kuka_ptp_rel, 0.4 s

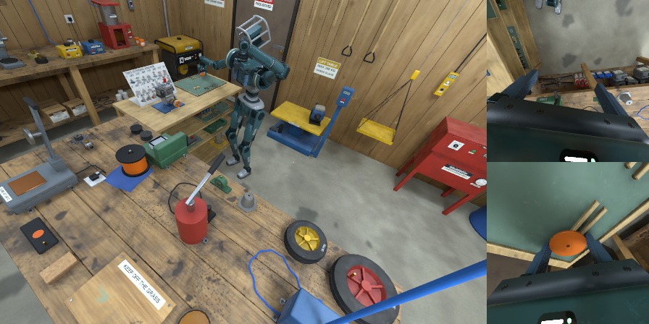R joints 5 58 81 30 -6 -70 29, 63 -865 885, -12 -31 -94, 92 -39 2, 67. L joints 151 56 -118 87 -59 115 -150, 390 357 1351, 0 0 -100, 0 100 0, 110. Torso joints 487. Base. Camera 1167 1413 1887, -47 -54 -69, -82 56 12

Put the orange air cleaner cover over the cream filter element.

R: PTP_REL {A1 -1.16, A2 -9.04, A3 -0.85, A4 22.87, A5 0.61, A6 -13.81, A7 -3.70}
R: GRIP(57.3)
L: PTP_REL {A1 -0.03, A2 -0.03, A3 -0.01, A4 -0.05, A5 -0.01, A6 -0.01, A7 -0.04}
